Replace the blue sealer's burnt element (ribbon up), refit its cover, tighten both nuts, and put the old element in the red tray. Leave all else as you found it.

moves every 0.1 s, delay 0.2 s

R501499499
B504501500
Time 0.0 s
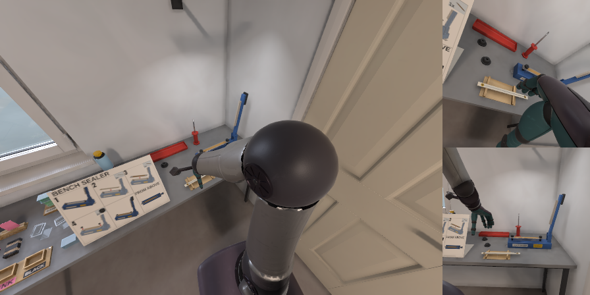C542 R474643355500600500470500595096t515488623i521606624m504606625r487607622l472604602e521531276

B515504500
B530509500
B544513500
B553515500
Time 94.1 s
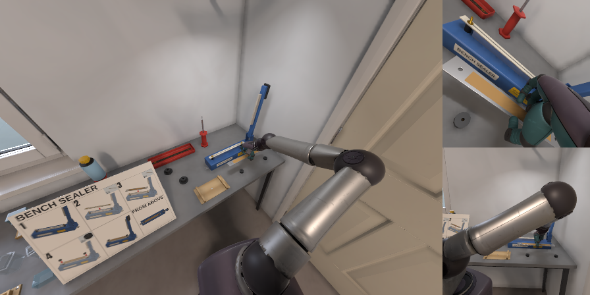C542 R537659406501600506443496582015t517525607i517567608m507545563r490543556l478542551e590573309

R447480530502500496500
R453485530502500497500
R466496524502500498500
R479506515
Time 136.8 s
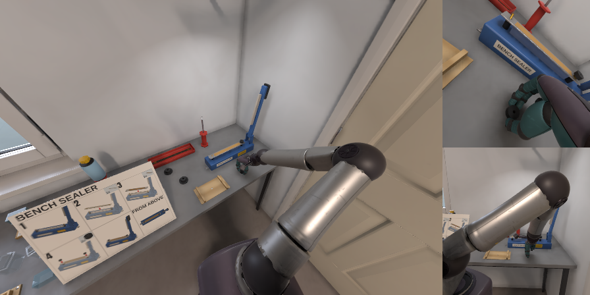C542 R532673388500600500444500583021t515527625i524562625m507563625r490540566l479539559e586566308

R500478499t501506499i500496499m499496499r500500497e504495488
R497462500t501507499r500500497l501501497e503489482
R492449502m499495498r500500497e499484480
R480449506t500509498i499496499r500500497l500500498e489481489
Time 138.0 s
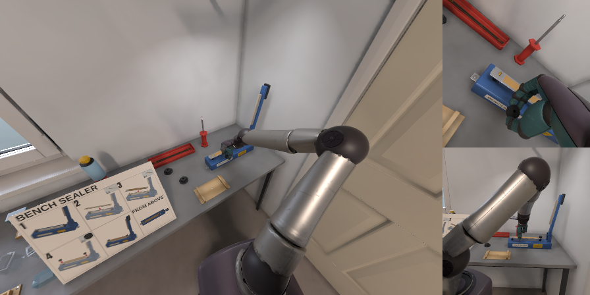C542 R507650397500600500444500583019t515528624i523562625m506562625r491541558l479541552e569556313

R466491511r500501499e476500515
R479495507t501511497e485501509
R490497503e492501505
Rm500494498r500501499e497501502
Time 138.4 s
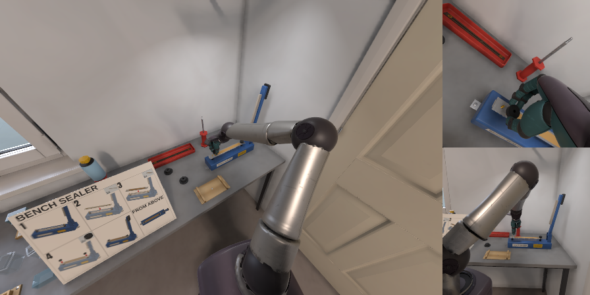C542 R490646403500600500444500583018t515529625i523561625m506562625r490542556l478542551e558555320

R499499499
hold
hold
R500506499
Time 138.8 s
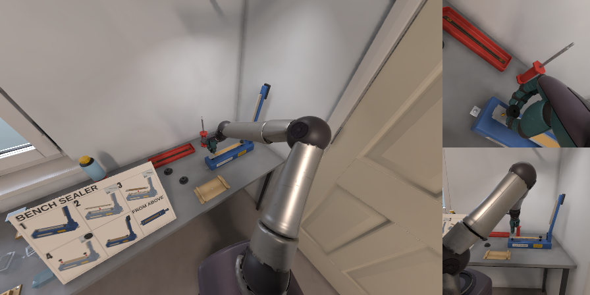C542 R487645404500600500444500583018t515529624i523562625m506562625r490543556l478542551e556555321

R499511499
R499514499
R500513499
R500510499
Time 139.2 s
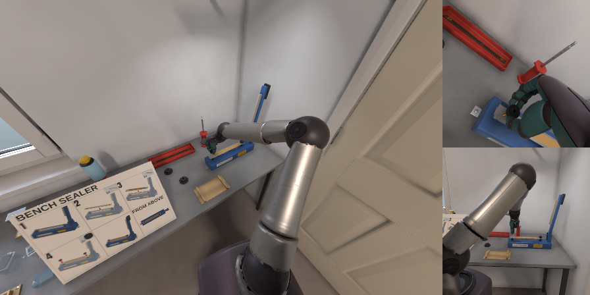C542 R487648404500600500444500583018t515529624i523562625m506562625r490543556l478542551e556556321

R500509499
R500508499
R500507499
R500504499
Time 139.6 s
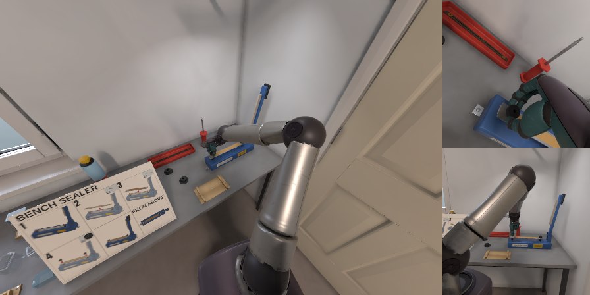C542 R487652404500600500444500583018t515529624i523562625m506562625r490543556l478542551e555557323

hold
hold
hold
Rt500508498m500495498
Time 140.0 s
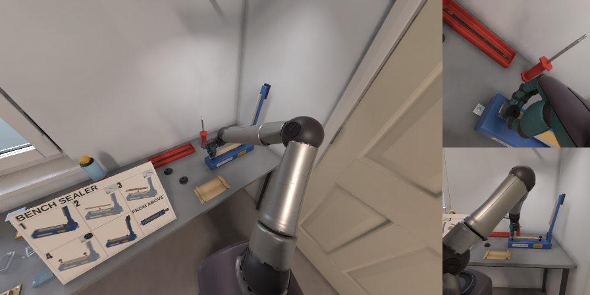C542 R487653404500600500444500583019t514528624i523562625m506563625r490543556l478542551e554557323

Rt500503499i500499499m500498499
Rt500499500i500501500m500501500
Rt500497500i500503500m500503500
Rt500495500i500505500m500505500
Rt501490500i500511500m500511500r500498504l500499504
Rt501494500m500509500r500499503l500499503
Rm500505500r500498507l501498505
R501500499r500499504l500500503
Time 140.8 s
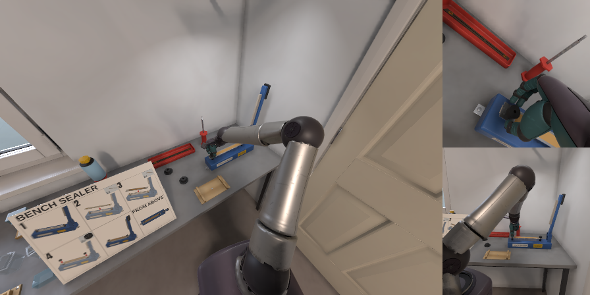C542 R487653403500600500444500583035t515521625i523570625m506571625r490542558l478541553e554557324

Rl500500503
R501500500499500499500r500500502l500500503
R500502502494500496500r500500502l500500502
R498503504489500492500r500500502
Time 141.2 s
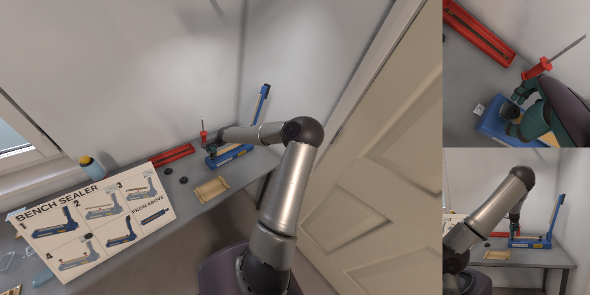C542 R487653403500600500444500583040t515519624i523574625m506574625r490540563l478540557e554557324

R497505505484500489500r500500502l501500501
R497505505483500489500
R497503502487500492500
Rl500499501
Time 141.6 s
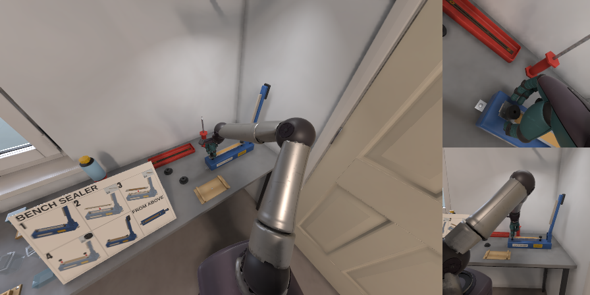C542 R487655405509599487445515582040t515519624i523574625m506574625r490540565l479540559e552560328

R500500499
hold
hold
hold
